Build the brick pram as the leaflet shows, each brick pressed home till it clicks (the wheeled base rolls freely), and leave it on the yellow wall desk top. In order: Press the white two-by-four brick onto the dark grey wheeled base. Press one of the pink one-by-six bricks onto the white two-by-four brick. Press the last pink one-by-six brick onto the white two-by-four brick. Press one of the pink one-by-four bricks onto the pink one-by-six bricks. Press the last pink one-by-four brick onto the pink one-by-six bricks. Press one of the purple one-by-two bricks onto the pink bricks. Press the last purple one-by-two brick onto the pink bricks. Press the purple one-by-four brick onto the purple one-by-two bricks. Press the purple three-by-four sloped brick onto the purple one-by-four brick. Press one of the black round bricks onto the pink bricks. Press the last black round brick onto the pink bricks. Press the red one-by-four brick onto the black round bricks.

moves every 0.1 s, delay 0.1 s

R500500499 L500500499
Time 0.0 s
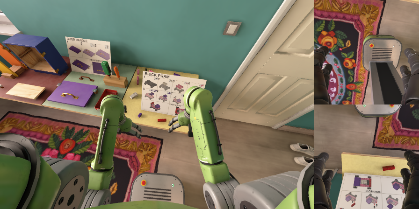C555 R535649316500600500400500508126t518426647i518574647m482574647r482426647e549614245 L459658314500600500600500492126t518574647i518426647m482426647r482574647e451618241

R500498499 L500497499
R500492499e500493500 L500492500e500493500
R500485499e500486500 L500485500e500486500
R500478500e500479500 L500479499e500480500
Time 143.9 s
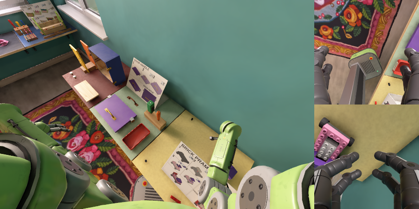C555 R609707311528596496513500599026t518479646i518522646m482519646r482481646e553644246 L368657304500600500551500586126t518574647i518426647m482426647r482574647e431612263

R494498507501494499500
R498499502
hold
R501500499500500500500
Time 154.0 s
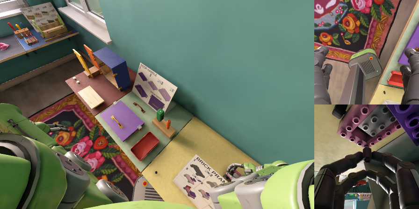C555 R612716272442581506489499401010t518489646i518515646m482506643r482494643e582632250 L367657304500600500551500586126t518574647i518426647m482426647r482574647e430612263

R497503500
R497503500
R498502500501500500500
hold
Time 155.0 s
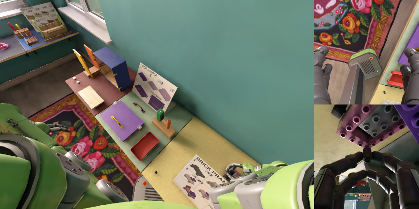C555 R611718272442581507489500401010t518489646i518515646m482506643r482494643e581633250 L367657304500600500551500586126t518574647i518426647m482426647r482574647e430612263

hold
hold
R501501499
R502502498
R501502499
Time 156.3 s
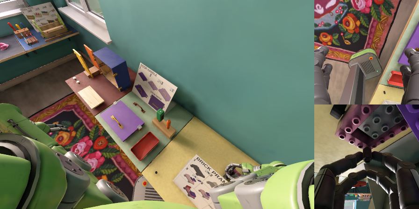C555 R611719272442581507489500401010t518489646i518515646m482506643r482494643e582633250 L367657304500600500551500586126t518574647i518426647m482426647r482574647e430612263

R500502499
R500502499
R499503500500500501500
hold
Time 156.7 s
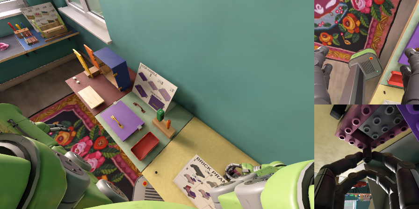C555 R611719272442581507489500401010t518489646i518515646m482506643r482494643e582633250 L368657304500600500551500586126t518574647i518426647m482426647r482574647e430612263

hold
hold
hold
hold
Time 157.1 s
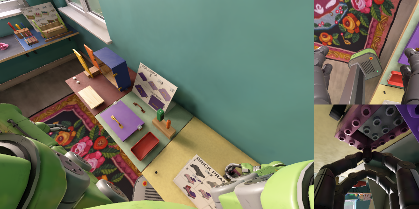C555 R611720272441581507488500401010t518489646i518515646m482506643r482494643e582633250 L367657304500600500551500586126t518574647i518426647m482426647r482574647e430612263

R499501499
hold
hold
R499502499500500501500
hold
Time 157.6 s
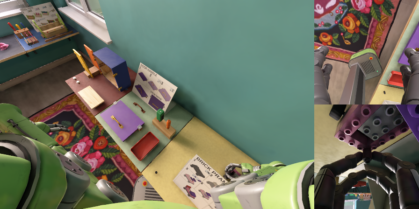C555 R611720272441581507488500401010t518489646i518515646m482506643r482494643e582633250 L367657304500600500551500586126t518574647i518426647m482426647r482574647e430612263

hold
R500500499t500509497i500486495m500493497r500507497
R501498499500500499500t500504499i500494498m500497499r500503499
Rt500499500i500501500m500501500r500499500
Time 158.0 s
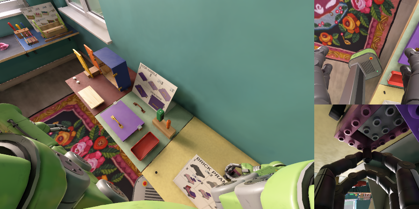C555 R611720272441580507488500401010t518488646i518515646m482506643r482494643e583633250 L368657304500600500551500586126t518574647i518426647m482426647r482574647e430612263

Rr500499500
Rt500499500i500501500m500502500r500498500
Rt500498500i500502500m500502500r500498500
R499496499t500495499i500504499m500505500r500495500
R500492499t500495500i500505500m500508502r500492502
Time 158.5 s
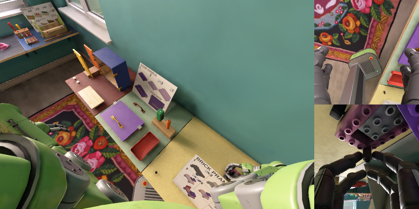C555 R611719272442581507488500401015t518486647i518517646m482508644r482492644e582633250 L367657304500600500551500586126t518574647i518426647m482426647r482574647e430612263

R500485499t500496500i500503500m500509502r500491502
R498481501t500497500i500502501m500508502r500492502
R488481510t500497500m500507501r500494501
R476485521500500499500r500496501
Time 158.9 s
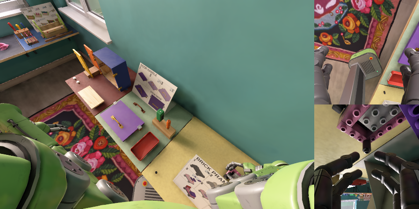C555 R611714272442581507488500401024t518481646i518521646m482517646r482483646e579632249 L367657304500600500551500586126t518574647i518426647m482426647r482574647e430612263

R464493532500500498500
R456501538500500498500
R451506539500501497500r500499500
R451508538500501495500
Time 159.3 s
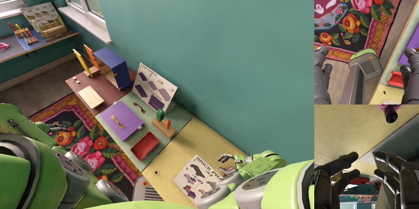C555 R598711284444583506489500401027t518479646i518522647m482522646r482479647e567634250 L367657304500600500551500586126t518574647i518426647m482426647r482574647e430612263

R451508535500502493500
R450507533500502492500
R449506528500503491500
R449504524499503489500
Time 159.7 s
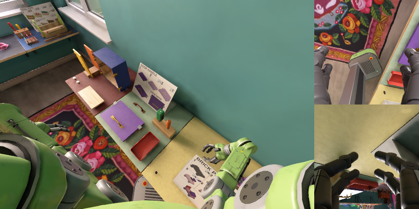C555 R578714300453588505487499401027t518478646i518522647m482522646r482478646e554638245 L368657304500600500551500586126t518574647i518426647m482426647r482574647e430612263

R448503517499504489500
R449502512500504489500
R449502504500504489500
R450500499499503490500
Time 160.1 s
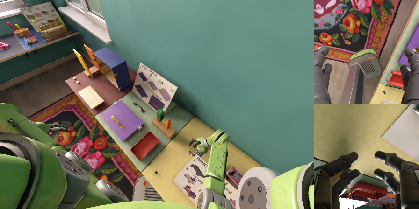C555 R558716308469595504483499401027t518478646i518522647m482522646r482478646e548639236 L368657304500600500551500586126t518574647i518426647m482426647r482574647e431612263

R451500492499503491500
R452500487499503492500
R453500482499502493500
R454500478499502494500
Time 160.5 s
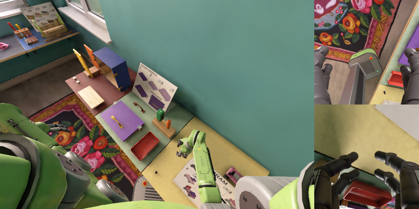C555 R538716306483599503479500402027t518478646i518522647m482522646r482478646e551639228 L368657304500600500551500586126t518574647i518426647m482426647r482574647e431612263

R455500475499502495500
R455501472499502496500
R457502469498501497500
R458504467498501497500
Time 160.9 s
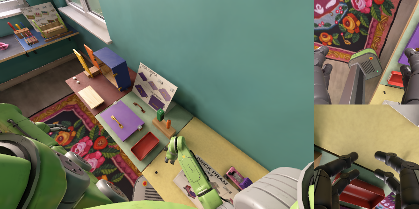C555 R519716296493600503476501403027t518478646i518522647m482522646r482478646e557638227 L368657304500600500551500586126t518574647i518426647m482426647r482574647e431612263

R460506468499501497500
R462507469499501498500
R469509473498500498500
R476511477498500499500
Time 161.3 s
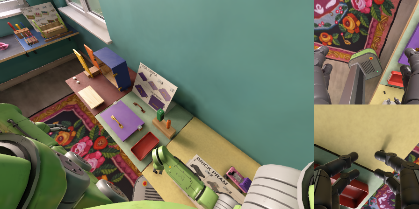C555 R502718284498600502475501403027t518478646i518522647m482522646r482478646e560639233 L368657304500600500551500586126t518574647i518426647m482426647r482574647e431612263

R485512485499501499500
R492511491
R497506496499500500500
hold
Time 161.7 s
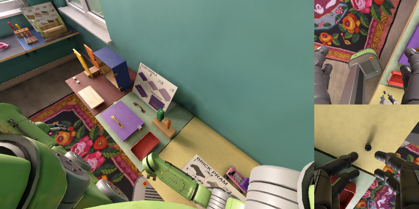C555 R495722277501600500474501403027t518478646i518522647m482522646r482478646e558641237 L368657304500600500551500586126t518574647i518426647m482426647r482574647e431612263

R500500500
hold
hold
R501506499
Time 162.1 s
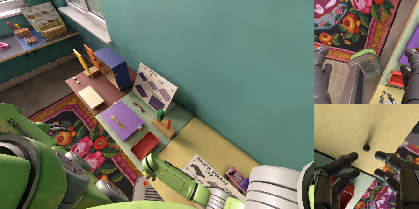C555 R494723277500600500475500403027t518478646i518522647m482522646r482478646e557641237 L368657304500600500551500586126t518574647i518426647m482426647r482574647e431612263

R501513499
R502518498
R501519499
R501518499
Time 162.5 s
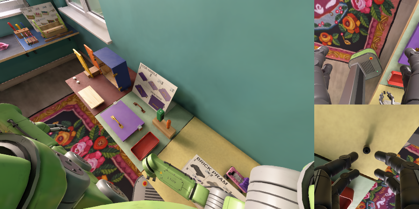C555 R494728277500600499475500403027t518478646i518522647m482522646r482478646e556642238 L368657304500600500551500586126t518574647i518426647m482426647r482574647e431612263

R501514499501500501500t500502500i500497500m500498500r500503500
R501509499t500508500i500492500m500493500r500508500
R501505499t500503500i500498500m500498500r500502500
Rt500504499i500493498m500493498r500507498
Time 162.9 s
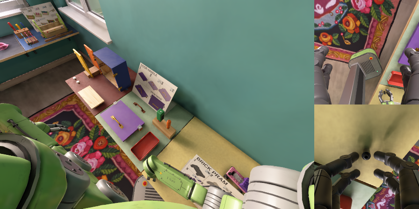C555 R494734276500600500475500403021t518481646i518519647m482520646r482481647e555643238 L368657304500600500551500586126t518574647i518426647m482426647r482574647e431612263

Rt500502500i500498500m500499500r500502500
Rt500504501i500496501m500497501r500504501
Ri500497501m500498501r500503501
R501500500t500498500i500501500m500496500r500504500
